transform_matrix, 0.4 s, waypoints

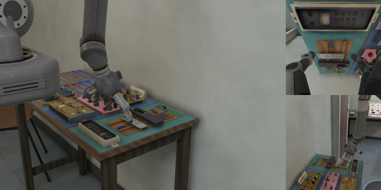R 498 194 74, 36 0 -93, 3 100 2, 115, tips 0 -71 176, 30 124 157, 0 68 178, -30 124 157. Base. Camera -115 -719 521, 59 74 -33, 78 -62 1
matrix: -0.931 0.030 0.365 0.498 0.034 0.999 0.004 0.194 -0.364 0.016 -0.931 0.074; gripper: 0.115; thumb: 0.000 -0.071 0.176; index: 0.030 0.124 0.157; middle: 0.000 0.068 0.178; ring: -0.030 0.124 0.157
base: 0.000 0.000 0.000

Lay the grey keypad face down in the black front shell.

matrix: -0.855 -0.007 0.518 0.579 0.039 0.996 0.078 0.190 -0.517 0.087 -0.852 0.061; gripper: 0.139; thumb: 0.000 -0.082 0.176; index: 0.030 0.125 0.157; middle: 0.000 0.080 0.178; ring: -0.030 0.125 0.157
